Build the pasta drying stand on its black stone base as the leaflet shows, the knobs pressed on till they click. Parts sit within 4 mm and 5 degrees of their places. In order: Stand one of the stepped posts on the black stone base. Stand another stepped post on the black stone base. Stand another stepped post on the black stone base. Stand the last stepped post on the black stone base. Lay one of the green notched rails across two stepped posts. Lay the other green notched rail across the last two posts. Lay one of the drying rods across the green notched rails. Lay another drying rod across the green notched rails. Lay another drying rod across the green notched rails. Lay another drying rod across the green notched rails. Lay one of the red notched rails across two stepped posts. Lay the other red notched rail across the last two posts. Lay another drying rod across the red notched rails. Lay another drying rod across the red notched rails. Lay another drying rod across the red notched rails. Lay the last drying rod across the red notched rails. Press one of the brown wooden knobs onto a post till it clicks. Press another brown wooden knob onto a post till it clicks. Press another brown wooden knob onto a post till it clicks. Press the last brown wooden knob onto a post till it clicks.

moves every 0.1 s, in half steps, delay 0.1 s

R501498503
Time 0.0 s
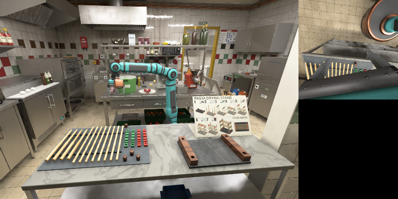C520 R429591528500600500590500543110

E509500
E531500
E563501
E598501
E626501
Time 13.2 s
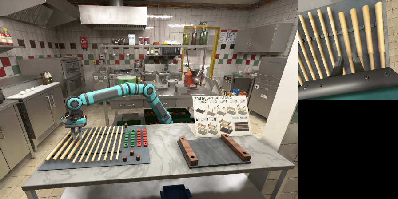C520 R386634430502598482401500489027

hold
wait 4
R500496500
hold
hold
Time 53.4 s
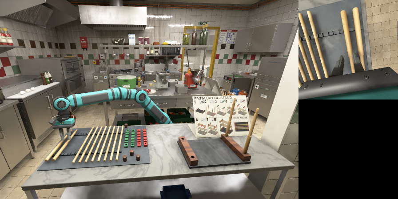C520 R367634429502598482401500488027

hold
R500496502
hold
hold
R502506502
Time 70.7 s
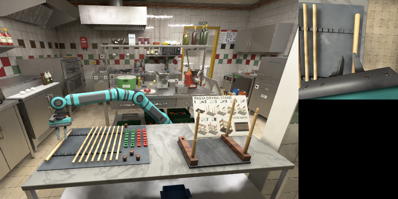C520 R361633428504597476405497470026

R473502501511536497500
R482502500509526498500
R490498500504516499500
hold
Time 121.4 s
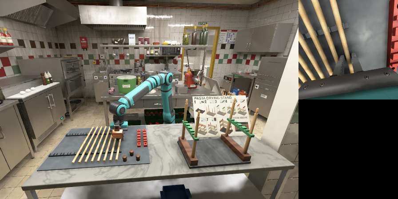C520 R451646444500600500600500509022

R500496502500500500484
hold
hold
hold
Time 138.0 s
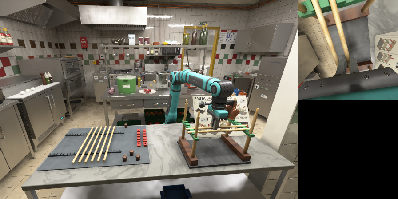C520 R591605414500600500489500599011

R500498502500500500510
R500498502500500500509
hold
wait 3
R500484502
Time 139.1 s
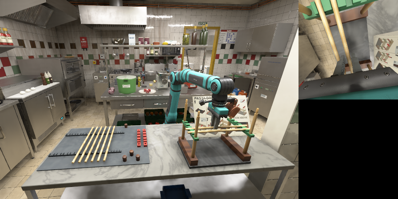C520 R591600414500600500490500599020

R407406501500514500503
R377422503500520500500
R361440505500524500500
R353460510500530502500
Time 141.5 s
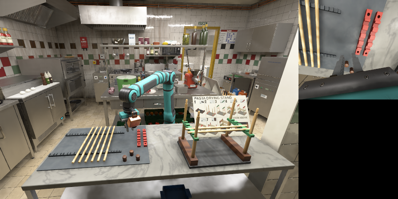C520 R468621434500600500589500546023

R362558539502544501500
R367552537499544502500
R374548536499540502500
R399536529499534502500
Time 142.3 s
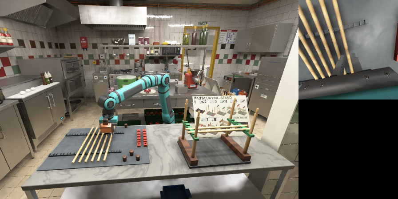C520 R435635443500600500600500510023

hold
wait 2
R502506502
R502516502
R502536502
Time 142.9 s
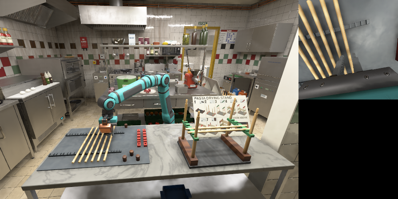C520 R435636443500600500600500510023

R500550502
R500550502
R500542502
R500524502
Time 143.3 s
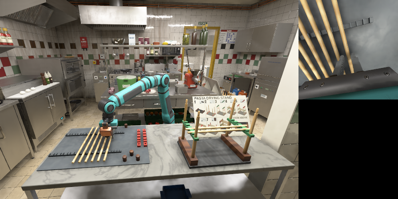C520 R434642443500600501600500510023

hold
hold
hold
R502498502500500500483
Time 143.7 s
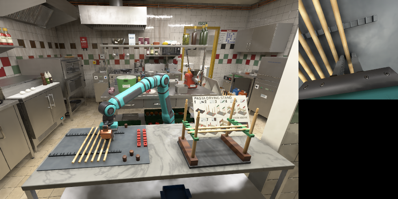C520 R434646443500600500600500510023

hold
hold
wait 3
R500484502
R502468502
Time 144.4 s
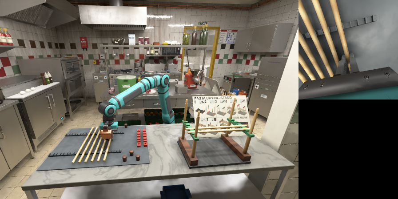C520 R435646443500600500600500510011

R506438501500498500500
R518416502500494500500
R545400496500484500500
R575396494500474500500
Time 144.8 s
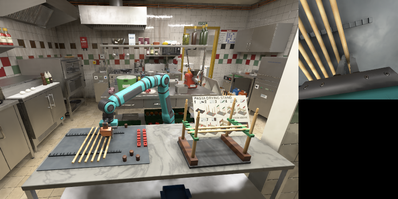C520 R435639443500600501599500510011

R600398488500466500500
R616404486500460500500
R622410485498458500500
R624414484498456499500
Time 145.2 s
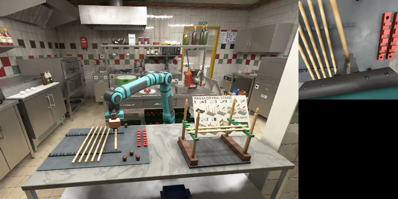C520 R448624441499600501597501526011

R626418483499456497500
R628420482501454498500
R628422481501454498500
R630424480500454500500
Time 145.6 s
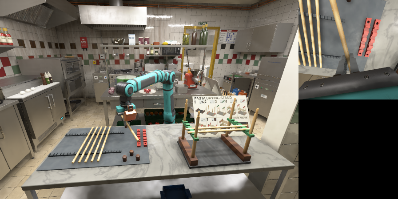C520 R470610437499600500586500551011

R632426479500454500500
R632428477500454500500
R634432476500452497500
R635434475500452497500
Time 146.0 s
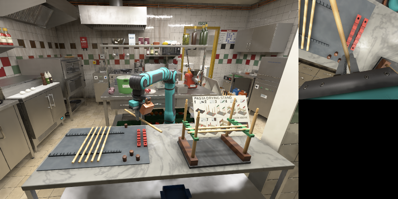C520 R490598434499600500571501570011

R635438474500452497500
R636440473500452500500
R637444470500452500500
R639448469500452500500
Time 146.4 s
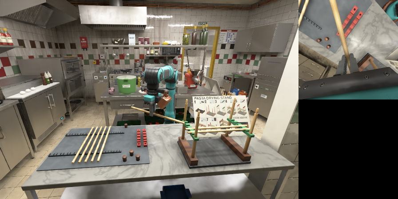C520 R508590430499600500553500585011

R640454470499452498500
R643460472499452498500
R646466472499454498500
R647474475499456498500
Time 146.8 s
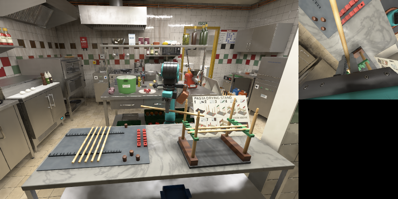C520 R532582424499600500527500596011

R649484478500460498500
R649494483500462498500
R650508489500466500500
R648520495500472500500
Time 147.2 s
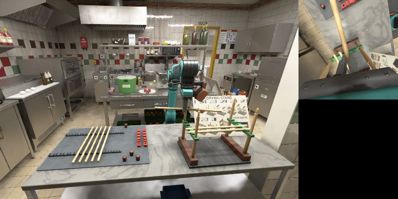C520 R552580421499600500507500600011

R646536502500478500500
R640548508500482498500
R628562511500486498500
R611570515
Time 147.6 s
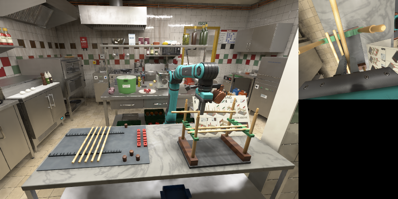C520 R577585420499600500492500600011

R581566513
R551554511
R523532506
hold
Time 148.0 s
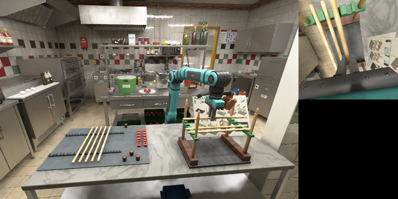C520 R589595422499600500490500599011

hold
hold
hold
R500510502500498500500
R502522504
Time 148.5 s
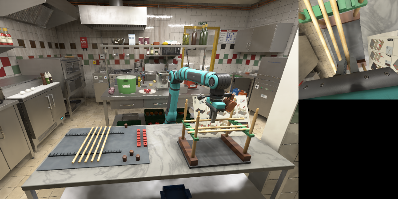C520 R590597422499600500490500599011

R502532504
R502532502
R500530502
R500524502
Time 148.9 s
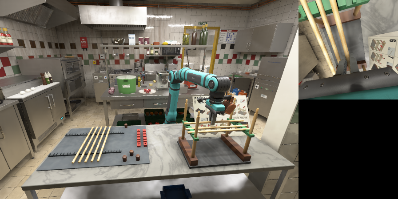C520 R591602422499600500489500599011

R500516502
hold
hold
hold
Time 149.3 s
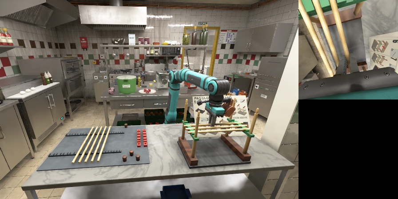C520 R591605422499600500489500599011

hold
hold
R500498502500500500510
R500498502500500500509
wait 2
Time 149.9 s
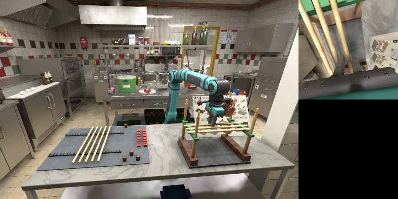C520 R591605422499600500489500599020

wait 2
R500484502
R498468502
R492438501
R478414498500502500500
R451400492500506500500
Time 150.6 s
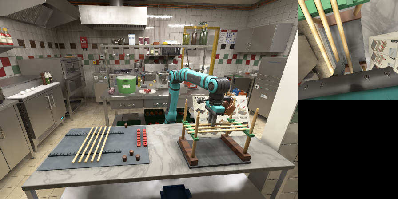C520 R590600422499600500489500599020

R419400487500508500503
R389414484500514500500
R371430486500518500500
R358452489500524500500
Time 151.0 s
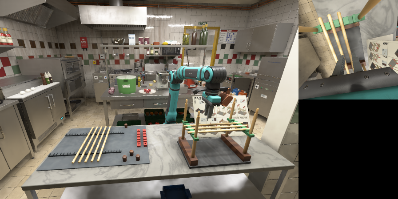C520 R578585420500600500494500600023

R352470495500528502500
R350490501500532502500
R350506507498536502500
R351522513498538502500
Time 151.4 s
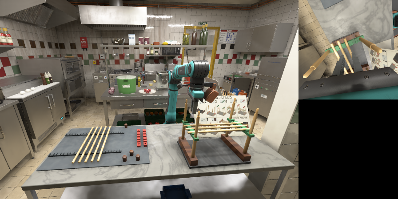C520 R555581418500600501508499600023

R353534518498540502500
R355544520500542502500
R360550522500544500500
R361556524500544500500
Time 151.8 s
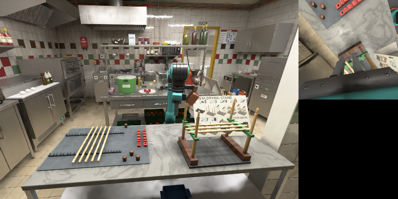C520 R532586420500600500530500596023

R363558526500544500500
R364562528501544502500
R365564527501544502500
R365566529499544503500
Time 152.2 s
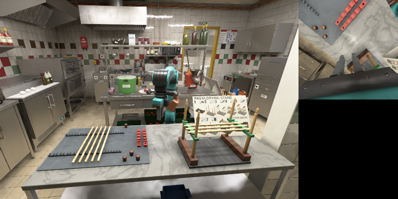C520 R511595424501600500551499586023

R367566530499544503500
R366566530500544503500
R368566531498544501500
R367566530500544500500
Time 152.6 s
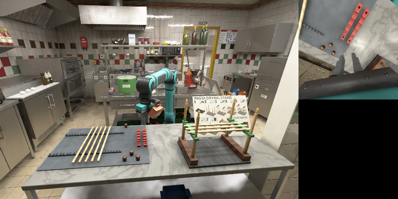C520 R490606428500600500570500571023

R366564532500544500500
R366564533502544501500
R366562532500542503500
R365560533501542503500
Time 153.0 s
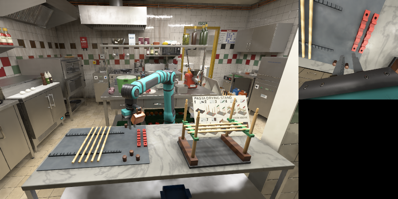C520 R469616432501600500585499553023

R365558532499542502500
R364558534499542502500
R365556534499542502500
R368552532499540502500
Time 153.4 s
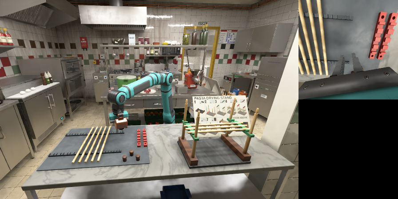C520 R448626437500600500595500532023

R377548531499538502500
R401538525500530500500
R429528521500522500500
R460514512
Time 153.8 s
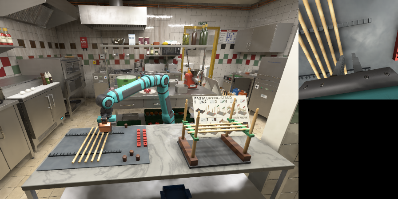C520 R430634441501600500599499513023

R481504508500506502500
hold
hold
R500498502
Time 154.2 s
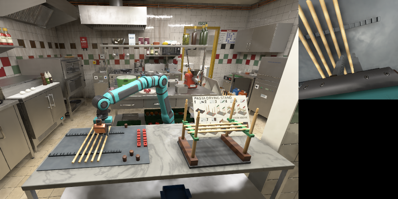C520 R426635442500600500600500510023

hold
R502500502
R502506502
R502516502
R502536500
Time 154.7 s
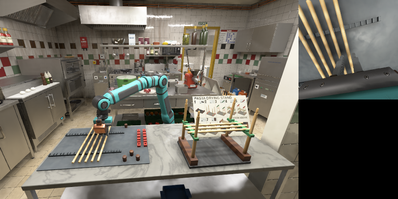C520 R426636442500600500600500510023

R502550500
R502552502
R500542502
R500524502
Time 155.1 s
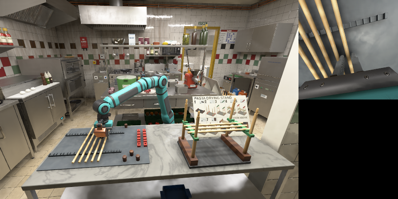C520 R426643442500600500600500510023

hold
hold
R502498502
R502498502500500500483
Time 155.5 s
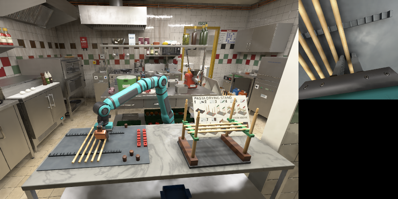C520 R426646442500600500600500510023

hold
hold
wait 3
R500484502
R502468502
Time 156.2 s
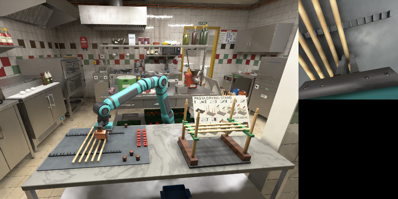C520 R426645442500600500600500510011

R504438502
R512414501500496500500
R536398499500486500500
R565392494500474500500
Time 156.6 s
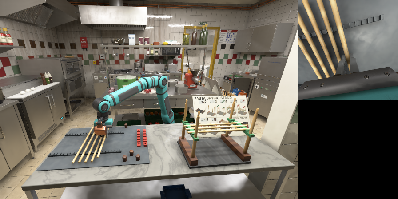C520 R428635442500600500599500511011

R594396491500464500500
R611402487500458500500
R620412484500456500500
R625418481498454499500
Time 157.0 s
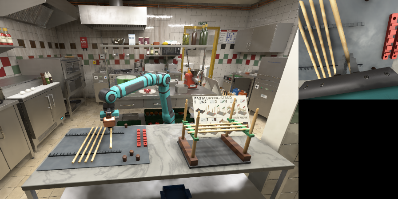C520 R443620439499600501595501531011

R628422481499454497500
R629426480499454497500
R632430479501454498500
R632432477500454500500
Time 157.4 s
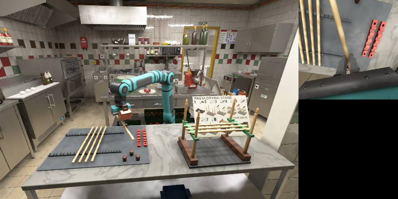C520 R463609436500600500584500554011

R634434476500452500500
R635436475498454499500
R635440475500454497500
R637442473500454497500
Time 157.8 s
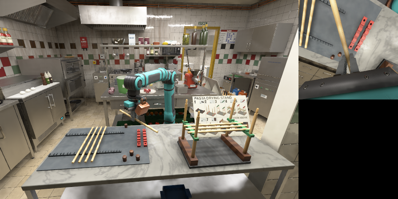C520 R483599432499600500568500573011

R637444474501454499500
R638446472500454500500
R639448474500456500500
R640450475499456498500
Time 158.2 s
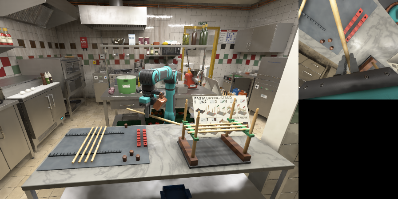C520 R504591427499600501548500588011

R641452478499458498500
R643456479499458498500
R643460481499458498500
R644464482499458498500
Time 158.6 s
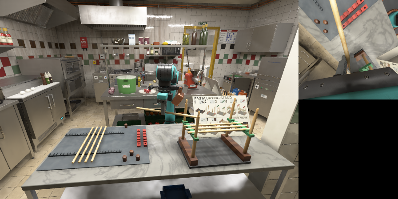C520 R523585424499600500530500595011

R645468484499460498500
R647474488500462500500
R649482494500464500500
R649492500500468500500
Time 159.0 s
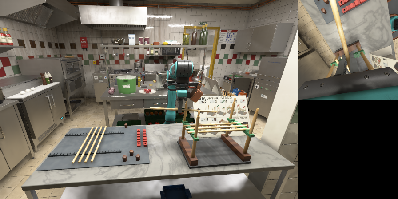C520 R549580421499600500506500600011

R647504509500472498500
R644516518500476498500
R639534529500482498500
R634548537500486498500
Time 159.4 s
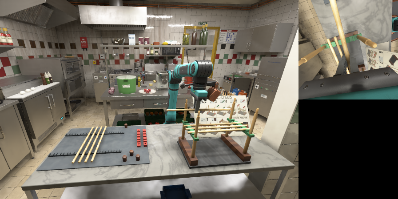C520 R568581422499600500493500600011

R617564544
R598572546
R566568538
R541554527500502498500
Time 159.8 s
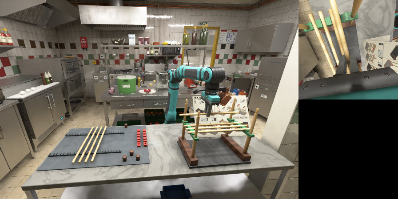C520 R586591428499600500488500599011

R518532514
R507516507500502500500
hold
R500500502
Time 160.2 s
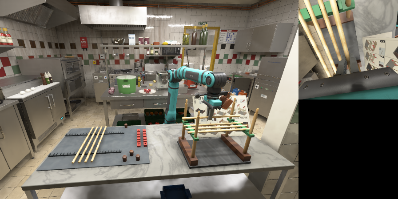C520 R590597430500600500489500599011

hold
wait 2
R500510502
R500520502
R500530502
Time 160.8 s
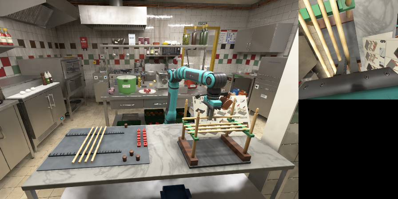C520 R590598430499600500489500599011

R500532502
R500530502
R500526502
R500516502
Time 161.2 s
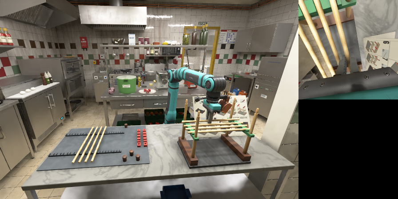C520 R590603430499600500489500599011

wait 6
R500500502
hold
hold
R500500502500500500510
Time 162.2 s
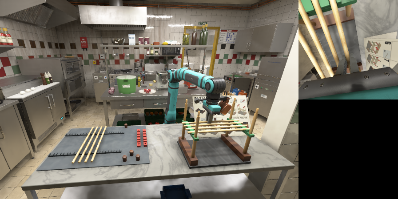C520 R590605430500600500489500599011

R500500502500500500509
hold
hold
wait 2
R500484502
